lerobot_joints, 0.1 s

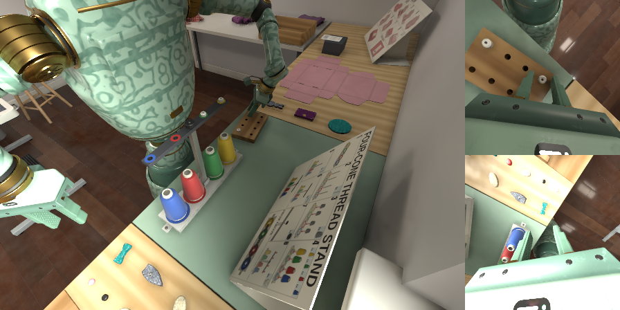R joints 138 105 -124 135 130 -123 123, 289 -418 242, 1 2 -100, -74 -67 -2, 42. L joints 61 65 -90 111 115 -85 -84, 286 280 38, -39 -23 -89, -50 87 0, 35. Torso joints 331. Base. Camera 668 -369 604, -41 52 -75, 83 56 -6
{"right_j1.pos": 137.5, "right_j2.pos": 105.3, "right_j3.pos": -124.1, "right_j4.pos": 134.7, "right_j5.pos": 130.1, "right_j6.pos": -123.4, "right_j7.pos": 123.1, "right_grip.pos": 38, "left_j1.pos": 60.7, "left_j2.pos": 65.5, "left_j3.pos": -90.3, "left_j4.pos": 111.4, "left_j5.pos": 114.7, "left_j6.pos": -84.9, "left_j7.pos": -84.0, "left_grip.pos": 32, "t1.pos": 330.5, "forward.pos": 0.0, "left.pos": 0.0, "turn_left.pos": 0.0}

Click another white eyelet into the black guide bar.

{"right_j1.pos": 137.5, "right_j2.pos": 105.3, "right_j3.pos": -124.2, "right_j4.pos": 134.7, "right_j5.pos": 130.1, "right_j6.pos": -123.3, "right_j7.pos": 123.1, "right_grip.pos": 38, "left_j1.pos": 60.8, "left_j2.pos": 65.4, "left_j3.pos": -90.3, "left_j4.pos": 111.3, "left_j5.pos": 114.8, "left_j6.pos": -85.0, "left_j7.pos": -83.9, "left_grip.pos": 0, "t1.pos": 330.5, "forward.pos": 0.0, "left.pos": 0.0, "turn_left.pos": 0.0}
